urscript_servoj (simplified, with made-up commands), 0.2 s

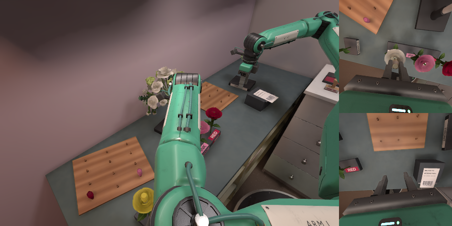R joints 123 61 -117 120 -76 84 -120, 483 -302 196, 1 0 -100, -10 -100 0, 47. L joints 109 41 -102 106 104 -87 58, 557 170 208, 1 -1 -100, -10 -100 1, 18. Torso joints 510. Base. Camera 349 553 687, 44 -62 -65, -83 -56 -3
right: servoj([2.1518, 1.0697, -2.0471, 2.1026, -1.3237, 1.4686, -2.0900])
right: rq_move(146)
left: servoj([1.9094, 0.7074, -1.7722, 1.8516, 1.8178, -1.5103, 1.0171])
left: rq_move(213)
set_torso([0.510])
set_base([0.000, 0.000, 0.0000])

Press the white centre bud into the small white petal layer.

left: servoj([1.9071, 0.7053, -1.7736, 1.8525, 1.8162, -1.5123, 1.0109])
left: rq_move(221)
set_base([0.000, 0.000, -0.0002])
